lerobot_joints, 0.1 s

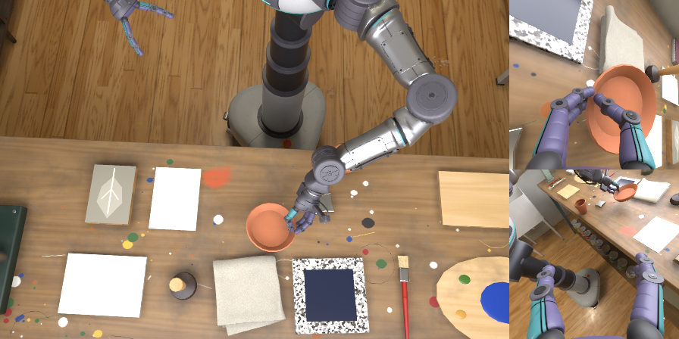R joints 138 15 16 84 32 -72 -13, 353 -63 1101, -22 77 -59, 97 14 -18, 83, tips 0 -50 96, 8 49 97, -8 49 97. L joints 94 83 63 103 40 39 23, 388 407 924, 67 22 -71, 70 -52 50, 0, tips 0 5 95, 8 -5 96, -8 -6 97. Torso joints 361. Camera 546 465 1843, -19 -22 -96, -74 67 -1
{"right_j1.pos": 137.7, "right_j2.pos": 15.4, "right_j3.pos": 16.0, "right_j4.pos": 84.3, "right_j5.pos": 31.9, "right_j6.pos": -72.0, "right_j7.pos": -13.2, "right_grip.pos": 100, "right_thumb_x.pos": 0.0, "right_thumb_y.pos": -49.8, "right_thumb_z.pos": 96.1, "right_index_x.pos": 7.6, "right_index_y.pos": 49.0, "right_index_z.pos": 96.9, "right_middle_x.pos": -7.6, "right_middle_y.pos": 49.0, "right_middle_z.pos": 96.9, "left_j1.pos": 94.1, "left_j2.pos": 82.6, "left_j3.pos": 62.6, "left_j4.pos": 103.0, "left_j5.pos": 40.0, "left_j6.pos": 38.9, "left_j7.pos": 23.2, "left_grip.pos": 0, "left_thumb_x.pos": 0.0, "left_thumb_y.pos": 5.2, "left_thumb_z.pos": 95.0, "left_index_x.pos": 7.6, "left_index_y.pos": -4.7, "left_index_z.pos": 96.4, "left_middle_x.pos": -7.6, "left_middle_y.pos": -5.8, "left_middle_z.pos": 97.1, "t1.pos": 360.7}

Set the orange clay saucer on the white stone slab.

{"right_j1.pos": 137.7, "right_j2.pos": 15.4, "right_j3.pos": 16.0, "right_j4.pos": 84.3, "right_j5.pos": 31.9, "right_j6.pos": -72.0, "right_j7.pos": -13.2, "right_grip.pos": 100, "right_thumb_x.pos": 0.0, "right_thumb_y.pos": -49.8, "right_thumb_z.pos": 96.1, "right_index_x.pos": 7.6, "right_index_y.pos": 49.0, "right_index_z.pos": 96.9, "right_middle_x.pos": -7.6, "right_middle_y.pos": 49.0, "right_middle_z.pos": 96.9, "left_j1.pos": 94.2, "left_j2.pos": 83.5, "left_j3.pos": 61.7, "left_j4.pos": 94.7, "left_j5.pos": 42.1, "left_j6.pos": 37.2, "left_j7.pos": 23.7, "left_grip.pos": 0, "left_thumb_x.pos": 0.0, "left_thumb_y.pos": -12.8, "left_thumb_z.pos": 84.0, "left_index_x.pos": 7.6, "left_index_y.pos": 10.2, "left_index_z.pos": 87.7, "left_middle_x.pos": -7.6, "left_middle_y.pos": 10.6, "left_middle_z.pos": 87.6, "t1.pos": 360.7}
